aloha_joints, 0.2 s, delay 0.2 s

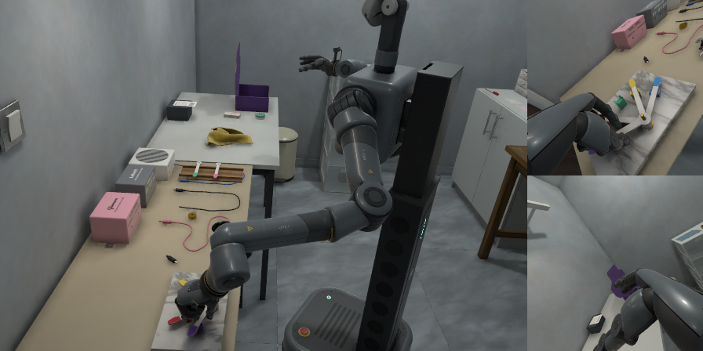R joints -8 17 40 138 -144 58 -109, 506 -375 386, 88 40 -26, 43 -90 10, 96, tips 17 -13 122, 29 106 123, 6 107 125, -18 107 121. L joints -43 46 48 84 86 -66 -38, 168 717 51, -7 -13 -99, -97 -21 10, 0, tips 26 -33 125, 25 -62 124, 6 -36 73, -12 -33 68. Torso joints 670. Camera -317 1296 818, 45 -76 -46, -85 -53 5
[-0.745, 0.811, 0.833, 1.472, 1.506, -1.154, -0.668, 0.00, 0.026, -0.033, 0.125, 0.025, -0.062, 0.124, 0.006, -0.036, 0.073, -0.012, -0.033, 0.068, -0.133, 0.289, 0.701, 2.403, -2.506, 1.018, -1.908, 1.00, 0.017, -0.013, 0.122, 0.029, 0.106, 0.123, 0.006, 0.107, 0.125, -0.018, 0.107, 0.121, 0.670]

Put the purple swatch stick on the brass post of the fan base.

[-0.746, 0.811, 0.834, 1.471, 1.506, -1.154, -0.669, 0.08, 0.026, -0.026, 0.125, 0.025, -0.065, 0.124, 0.006, -0.036, 0.074, -0.013, -0.033, 0.069, -0.133, 0.289, 0.701, 2.403, -2.506, 1.018, -1.908, 1.00, 0.017, -0.013, 0.122, 0.029, 0.106, 0.124, 0.006, 0.107, 0.125, -0.018, 0.107, 0.121, 0.670]
